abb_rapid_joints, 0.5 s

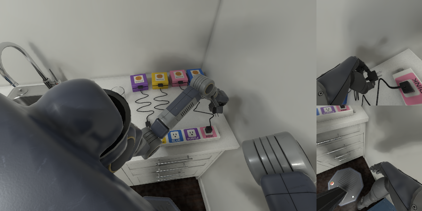R joints -36 78 139 131 138 84 73, 213 -196 59, -45 29 -84, 89 10 -45, 96, tips 15 -12 123, 21 106 124, 4 106 125, -13 107 122, -28 104 102. L joints 18 29 -19 86 20 -74 -23, 588 192 112, 10 6 -99, -91 42 -7, 11, tips 15 -29 124, 15 -64 125, 6 -45 62, -10 -42 56, -22 -41 51. Torso joints 732. Base. Head 48 51. Camera 85 57 677, 42 47 -78, 74 -67 0
T_ROB_R: MoveAbsJ [-35.9,78.1,138.8,130.5,138.2,84.1,72.6], vmax, fine, tool0;
T_ROB_R: g_MoveTo 96.0;
T_ROB_R: Set_thumb [14.9,-12.0,123.1];
T_ROB_R: Set_index [21.1,105.7,124.2];
T_ROB_R: Set_middle [3.9,106.3,125.3];
T_ROB_R: Set_ring [-12.5,106.7,121.6];
T_ROB_R: Set_little [-28.1,104.4,102.2];
T_ROB_L: MoveAbsJ [17.9,29.4,-18.7,86.5,20.4,-74.2,-22.7], vmax, fine, tool0;
T_ROB_L: g_MoveTo 10.5;
T_ROB_L: Set_thumb [15.3,-29.0,123.8];
T_ROB_L: Set_index [15.4,-64.2,124.6];
T_ROB_L: Set_middle [6.3,-44.7,62.4];
T_ROB_L: Set_ring [-10.4,-42.0,56.4];
T_ROB_L: Set_little [-21.8,-41.3,51.0];
Set_torso [731.9];
Set_base [0.0,0.0,0.0];
Set_head [47.9,51.0];

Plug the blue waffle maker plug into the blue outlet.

T_ROB_L: MoveAbsJ [14.9,12.3,-28.5,111.5,-14.0,-75.0,-18.9], vmax, fine, tool0;
T_ROB_L: g_MoveTo 0.0;
T_ROB_L: Set_thumb [17.3,-47.2,118.3];
T_ROB_L: Set_index [18.3,-46.2,118.4];
T_ROB_L: Set_middle [6.3,-44.8,62.4];
T_ROB_L: Set_ring [-10.7,-42.2,56.2];
T_ROB_L: Set_little [-21.4,-41.3,50.9];
Set_head [47.8,51.0];
